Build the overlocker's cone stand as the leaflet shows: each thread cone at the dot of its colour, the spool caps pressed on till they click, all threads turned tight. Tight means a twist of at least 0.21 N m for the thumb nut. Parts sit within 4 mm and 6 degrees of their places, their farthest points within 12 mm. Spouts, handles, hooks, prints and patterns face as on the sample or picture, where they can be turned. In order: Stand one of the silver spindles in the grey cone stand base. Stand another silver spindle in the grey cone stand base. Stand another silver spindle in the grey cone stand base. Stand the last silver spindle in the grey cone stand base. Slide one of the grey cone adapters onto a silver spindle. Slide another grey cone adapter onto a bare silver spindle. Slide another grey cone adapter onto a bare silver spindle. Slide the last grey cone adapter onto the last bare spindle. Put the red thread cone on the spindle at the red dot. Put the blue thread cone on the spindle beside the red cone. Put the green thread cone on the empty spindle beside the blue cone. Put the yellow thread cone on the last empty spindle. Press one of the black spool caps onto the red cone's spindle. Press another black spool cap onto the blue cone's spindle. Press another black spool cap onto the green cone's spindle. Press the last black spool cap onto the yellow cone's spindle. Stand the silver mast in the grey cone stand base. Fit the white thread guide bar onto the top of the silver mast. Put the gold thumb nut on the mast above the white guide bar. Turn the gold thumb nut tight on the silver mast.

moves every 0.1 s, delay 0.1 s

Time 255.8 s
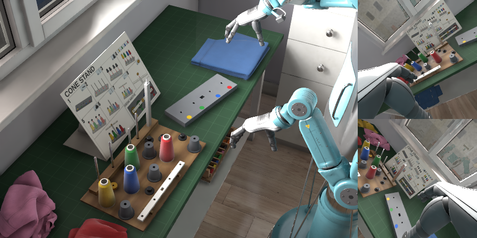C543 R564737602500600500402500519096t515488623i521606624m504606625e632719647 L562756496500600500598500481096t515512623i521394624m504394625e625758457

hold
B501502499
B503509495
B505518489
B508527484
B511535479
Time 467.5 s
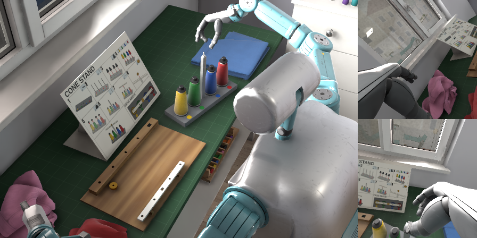C543 R531752622466587464428501569040t514512626i522585628m505551610e618730578 L418759424481593531553536423096t515512623i521394624m504394625e487768366

Rm501498483
Ri498505498m500499494
Rm500500497
R499500499t500502501i499496501
R497502490t500508502i500491501m500501498
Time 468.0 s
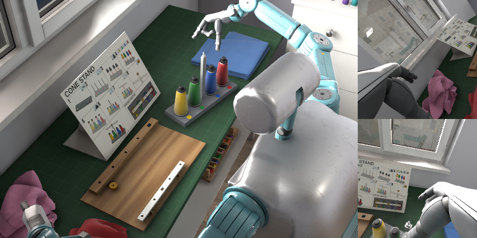C543 R531752623466587464428501569070t515488623i516603625m506543576e618730578 L418759424481593531553536423096t515512623i521394624m504394625e487768366

R493505479t500513501i500489500
R490512467502499498500t500513501
R486518457504497497500
R484522451505496496500t500505497i500494490
R484523450506496496500t500507491i500489483
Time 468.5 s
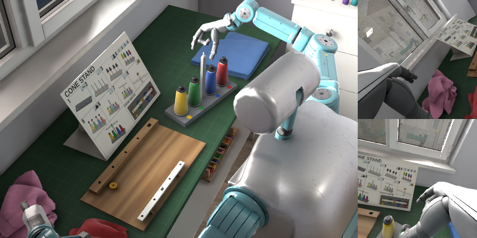C543 R527756610468589466427500568049t515502625i515590625m506544574e623731577 L418759424481593531553536423096t515512623i521394624m504394625e487768366

R484524451506497496500t500511484i500489484
R484524451505497497500t500510485i501491491
R484525450505496496500t501510489i501492497e490504502
R484525451505496496500t501505495i501497499
R483524451505496496500t501505498i501497499
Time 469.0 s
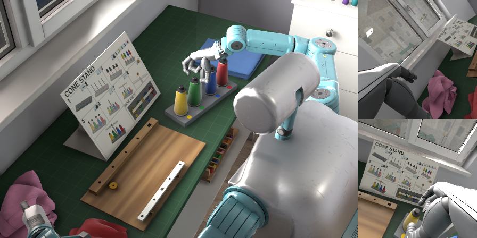C543 R519769585477594474423499564027t516517608i516574608m506544574e622734577 L418759424481593531553536423096t515512623i521394624m504394625e487768366

R484525451505497496500t500502499
R484525451505497496500t500506499i501493498m500500498
R484525451505497496500t500502500i500499500m500499500
R484525451505496496500t500503499i500496499m500500499
R484525451505496496500t500500501i499503501m500500501e459515494
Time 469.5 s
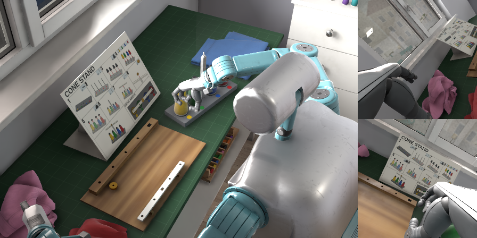C543 R511782560485597481419499559017t517523606i518568606m506544573e608740578 L418758424481593531553536423096t515512623i521394624m504394625e487768366

R484525451506497496500e456515491
R484524451506497496500
R484525451505496496500
R484525451505496496500
R485525451506497496500e453517474
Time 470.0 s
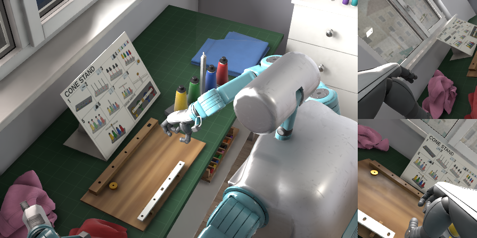C543 R503795535493599490415499553019t516524607i517571607m506544574e585749572 L418759424481593531553536423096t515512623i521394624m504394625e487768366

R484524451506497496500e454515470
R484523452505497497500e458515467
R486523454503498498500e465515466
R489518464502499499500
R492512475
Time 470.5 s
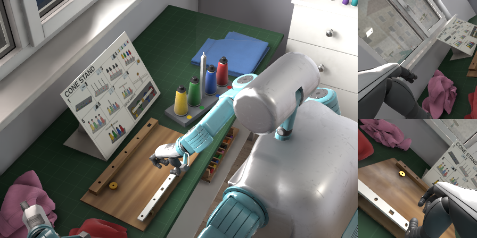C543 R495807510499600499413500549019t516524607i517571607m506544574e563758557 L418759424481593531553536423096t515512623i521394624m504394625e487768366

R496506488
hold
R500500500
hold
hold
R500507500
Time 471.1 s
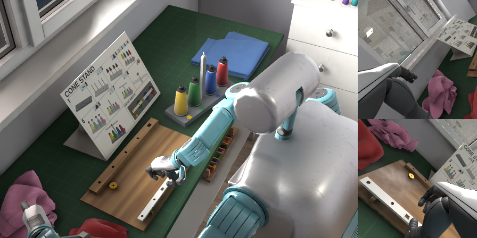C543 R493811503500600500413500549019t517524607i517571607m506544574e558760551 L418759424481593531553536423096t515512623i521394624m504394625e487768366

R500514500
R501519500
R501520500t500503500i500498500
R500518501t501505500i501495501
R500514500
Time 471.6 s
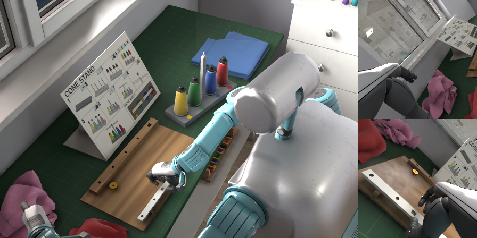C543 R493818503500600500413500549017t517525607i517570607m506544574e560763550 L418759424481593531553536423096t515512623i521394624m504394625e487768366

R500508500i501495500
Ri500494500
Rt500501500i500494500
Rt500502500i500495500
Rt500501500i500499500
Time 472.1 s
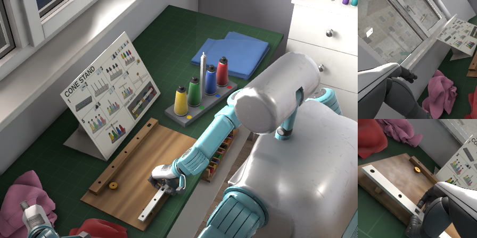C543 R493821503500600500413500549009t517529607i518562609m506544574e561765549 L418759424481593531553536423096t515512623i521394624m504394625e487768366

Rt500501499i500498498m500500499
R500498500t500503498i501496497m500500497
R500496500t500504498i501494497
R500491500m500500497
R500486500t500505498i501493497m500500497e496491503
R500483500m500500497
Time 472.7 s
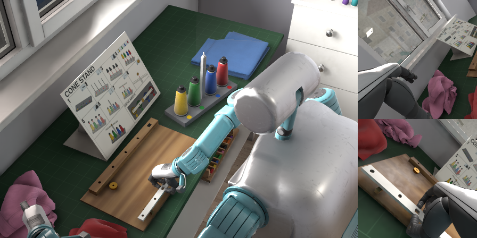C543 R493820503499600500413500549007t518530606i518561608m506544571e560765549 L418759424481593531553536423096t515512623i521394624m504394625e487768366

R500484500m500500497
R500490500m500500497
hold
Rm500500497
hold
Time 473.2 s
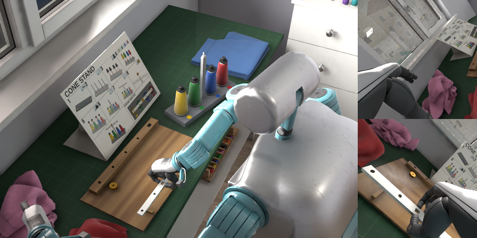C543 R493814504499600500413500549007t518531607i518561608m506544566e559761551 L418759424481593531553536423096t515512623i521394624m504394625e487768366

hold
R503495509m500501498
R506489519
R509481532500501500500
R511475540500502500500e522481529
R513471545500503500500e526477531
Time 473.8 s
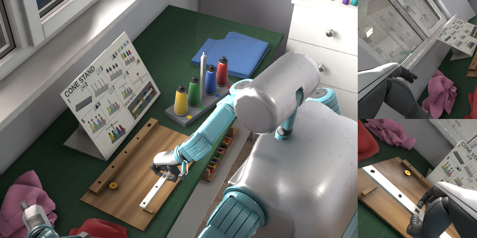C543 R495809511499600500413500549007t518531607i518561608m506545563e563759556 L418759424481593531553536423096t515512623i521394624m504394625e487768366

R514470546500503499500e529477529
R514470546500503499500e531478526
R514471546500503500500e532479523
R514472546500503500500e533479520
R514472547500503500500
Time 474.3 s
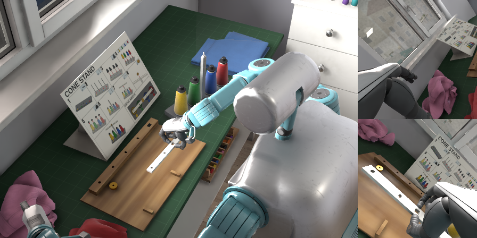C543 R502794534500600500415500553007t518531607i518561608m506545563e579748570 L418759424481593531553537423096t515512623i521394624m504394625e487768366

R514472547500504500500
R514473548500504499500
R514475548500503499500
R514475548500503500500
R515476549501503500500e529484505
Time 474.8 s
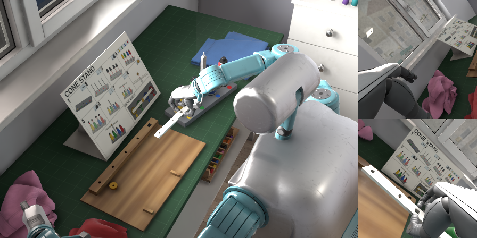C543 R510780559500600499419500558007t518531607i518561608m506545563e596738577 L418759424481593531553537423096t515512623i521394624m504394625e487768366

R515476549501503500500e527484504
R515477549500503500500e523487502
R515479550500504500500e520490501
R515479551500504500500
R515481550501503500500
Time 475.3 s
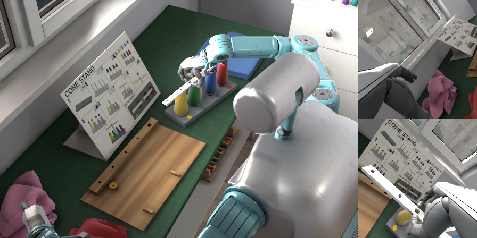C543 R517768584500600500422500563007t518531607i518561608m506545563e609731579 L418759424481593531553536423096t515512623i521394624m504394625e487768366

R515482551501503500500
R516484551500503500500
R516486552500503500500
R515490551501503500500
R513496546
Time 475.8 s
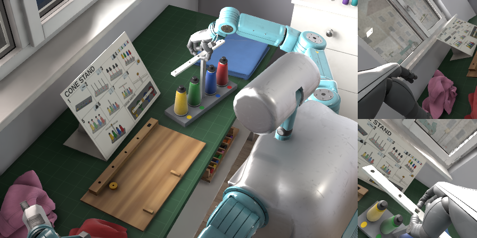C543 R525760611500600499426500567007t518531607i518561608m506545563e613729579 L418759424481593531553536423096t515512623i521394624m504394625e487768366

R511502538500502500500
R508507526500501500500
R505509514
R502507506
hold
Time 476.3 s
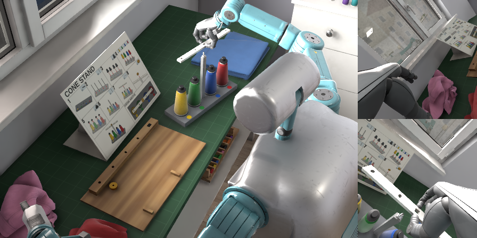C543 R531761628500600499427500569007t518531607i518561608m506545563e611729579 L418759424481593531553536423096t515512623i521394624m504394625e487768366

hold
hold
R499500492e506497499
R498501485500499501500
R498501482
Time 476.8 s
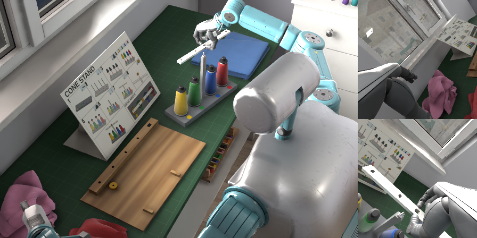C543 R530762626500600500427500569007t518531607i518561608m506545563e612729579 L418758424481593531553536423096t515512623i521394624m504394625e487768366

R498503485499499501500
R498506491
R499509496
R500511499
R501511500
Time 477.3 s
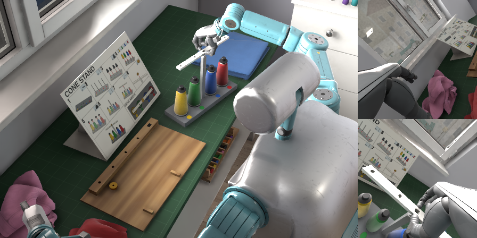C543 R530765621498600499426499568007t518531607i518561608m506545563e615730579 L418759424481593531553536423096t515512623i521394624m504394625e487768366

R500510500
R500508501
R500506500
R500502500
hold
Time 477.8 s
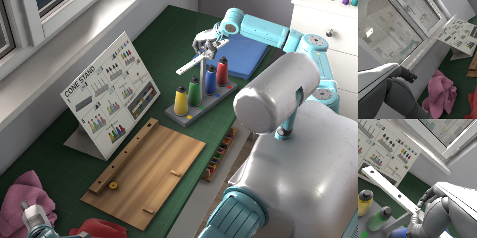C543 R530769621498600499426499568007t518531607i518562608m506545563e615731579 L418759424481593531553536423096t515512623i521394624m504394625e487768366

hold
R501500503
R503500505t500503498i501495498
R502500504t500501499i500498499
R501500502t500499500i500501500
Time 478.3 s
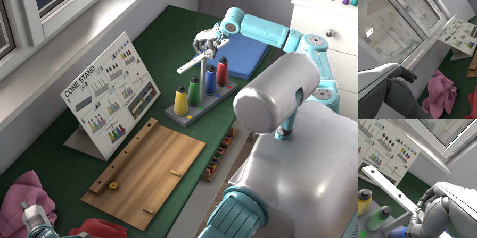C543 R530769622499600499426500568007t518531607i518562608m506545563e615731579 L418759424481593531553536423096t515512623i521394624m504394625e487768366

Rt500498500
Rt500497500i500502500
Rt500497500i500502500
Rt499495500i499507499m500500502
Rt499495500i499507499m500499506
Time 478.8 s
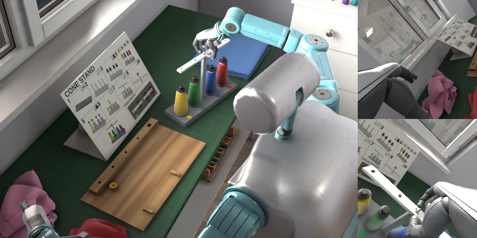C543 R530769623498600499426500568012t518527607i518564608m506545563e615731579 L418759424481593531553536423096t515512623i521394624m504394625e487768366

Rm500500506
Rm500500506
R500499500m500500505
R500493500m500499505
R500486500
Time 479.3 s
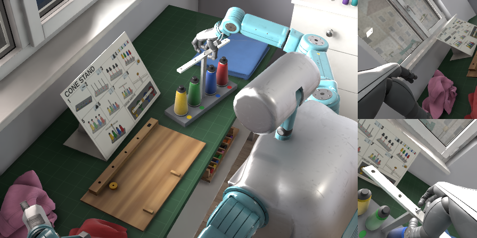C543 R530768622499600499426500568020t517523607i517571607m506544572e615731579 L418759424481593531553536423096t515512623i521394624m504394625e487768366

R500477500
R500472500
R500475500
R500483500
R500491500
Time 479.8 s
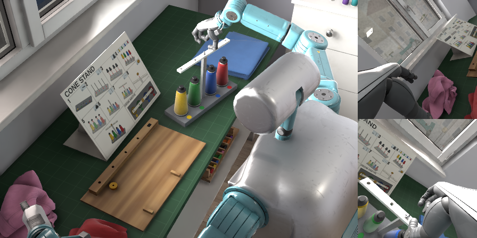C543 R530757622498600499426499568019t517523607i517571607m506543574e614728579 L418759424481593531553536423096t515512623i521394624m504394625e487768366

hold
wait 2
Rt500500501i500501502m500500501
Rt501495509i500508511m499501512
Rt501483516i501521517m499512533
Rt501472515i505529513m499542546
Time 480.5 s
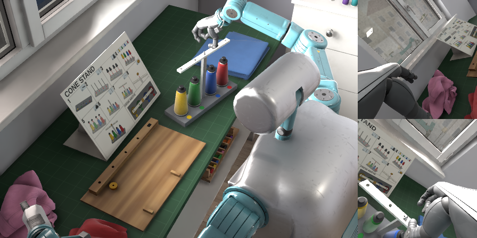C543 R530755622498600499426499568025t517520612i516576615m506543582e613727579 L418759424481593531553536423096t515512623i521394624m504394625e487768366

Rt499471508i507524505m501555538
Rt499482502i503510501m501548518
Rt498492499i503505500m501528503
Rt498497499
hold
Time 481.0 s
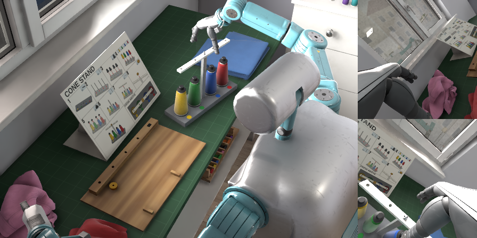C543 R530755622498600499426500568096t516489623i523605625m506603626e613727579 L418759424481593531553536423096t515512623i521394624m504394625e487768366

R497500496t499507501i501495501m500494500
R491502487t500513501i500490500m500489499
R483506476500499499500t500515501i500490500m500489500
R476512466500497499500t500512500i500493499m500489500e493501500
R472517459500495500500t500512500i500492499m500488500
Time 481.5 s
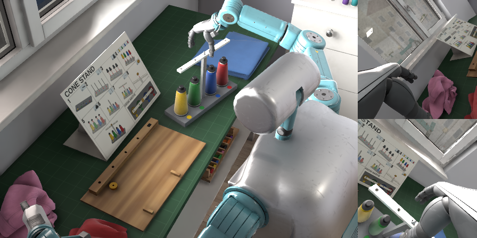C543 R526757616499600499426500567077t515502624i523593626m506595625e612728579 L418759424481593531553536423096t515512623i521394624m504394625e487768366

R471520456500494500500t500513500i500489500m500488500
R470521456500494500500t500513500i500489500m500488500
R469521457500495500500i500488500m500489500
R470521457500495500500t500500499i500499500m500499500
R470522456500494500500t500504499i500497499m500497499e475508497
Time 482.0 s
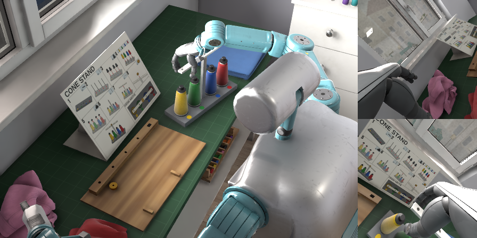C543 R510767593499600500420500560044t515518624i523577626m506576626e604731579 L418759424481593531553536423096t515512623i521394624m504394625e487768366

R470522457500494500500t500502500i500496500m500497500e474508496
R470521457500494500500t500501501i500497500m500497500e472508495
R471522457499494500500t500504500i500496500m500496500
R470521457500494500500t500499500i501500500m501500500
R470521457500495500500t500504500i500498500m500498500
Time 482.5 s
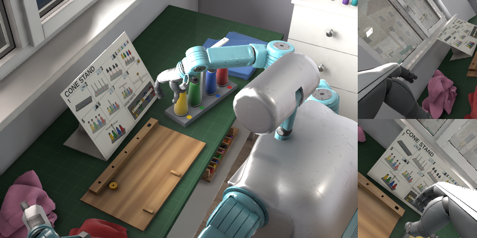C543 R495779571500600499414500551038t515521624i523574625m506573625e589736577 L418759424481593531553536423096t515512623i521394624m504394625e487768366

R470522457500495500500t500499500i500499500m501500500
R471522457500495500500
R471522457500494501500e467510481
R470521457500494501500
R470521457500494500500m499500500
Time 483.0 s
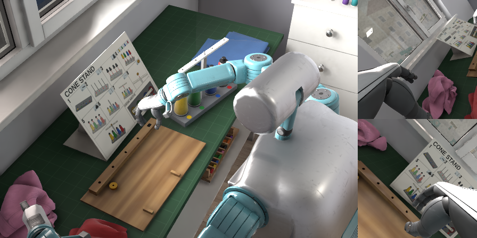C543 R479790549500600500409500542038t515520624i524573625m507573625e571743568 L418758424481593531553536423096t515512623i521394624m504394625e487768366

R471522457500495500500
R471522457500495500500
R471521457500494501500e469509468
R470521457500494501500e470507465
R470520458500495501500
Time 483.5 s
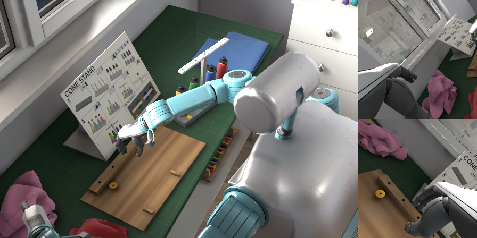C543 R464801526500600500406500533038t515520624i524573625m506573625e555748553 L418759424481593531553536423096t515512623i521394624m504394625e487768366

R471520458500496500500
R476518463501497500500
R482513473
R489507484
R495503494
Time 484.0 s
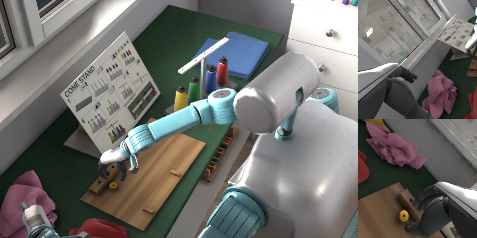C543 R452809509501600500404500528038t515520624i524573625m506573625e542752533 L418759424481593531553536423096t515512623i521394624m504394625e487768366

hold
hold
hold
R508505498
R515511496
R515514497
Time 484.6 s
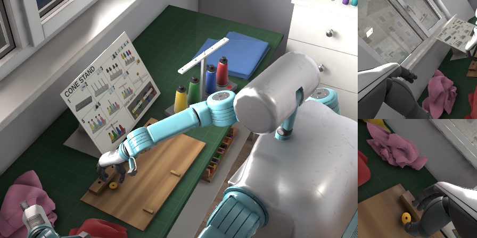C543 R452810507500600500404500528038t515520624i524573625m506573625e542753532 L418759424481593531553536423096t515512623i521394624m504394625e487768366

R511514498
R510511498e505504507
R512507496
R514502496
R516501496
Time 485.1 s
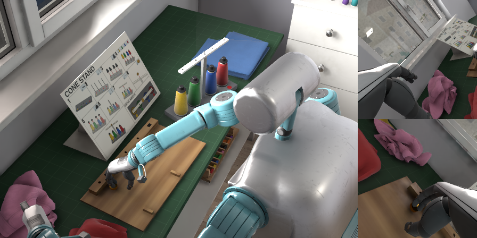C543 R459816506500600500404500528038t515520624i524573625m506573625e545756536 L418759424481593531553536423096t515512623i521394624m504394625e487768366

R514498496
R510495497
R502492499
R493492502
R485495504
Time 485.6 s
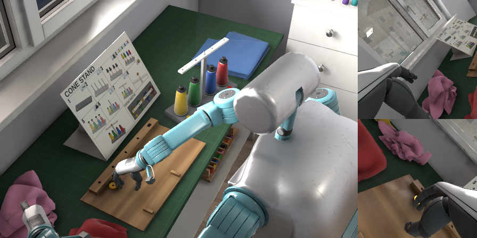C543 R464815504500600500404500528038t515520624i524573625m506573625e548757540 L418758424481593531553536423096t515512623i521394624m504394625e487768366

R483499505
R488500503
hold
hold
hold
